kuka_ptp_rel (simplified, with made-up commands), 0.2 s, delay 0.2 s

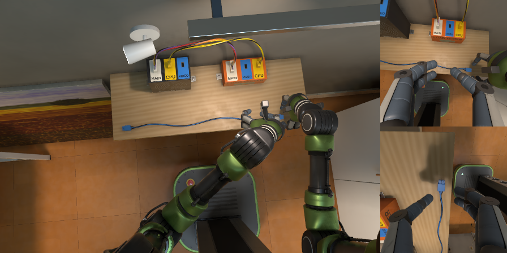R joints 5 -19 115 10 -60 168, 401 -230 913, -4 4 -100, -99 -10 3, 40, tips 0 -29 146, 12 28 146, -12 28 147. L joints -51 -7 124 7 -69 130, 389 -91 1054, 50 0 -87, 0 -100 0, 25, tips 0 22 145, 12 -21 147, -12 -21 147. Torso joints 762. Base. Camera 253 127 1952, 13 -1 -99, -9 -100 0

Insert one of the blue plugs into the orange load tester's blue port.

R: PTP_REL {A1 0.05, A2 0.01, A3 -0.10, A4 0.04, A5 0.09, A6 -0.07}
R: GRIP(40.8)
L: PTP_REL {A1 0.06, A2 -0.02, A3 0.05, A4 0.05, A5 -0.04, A6 -0.05}
L: GRIP(25.1)
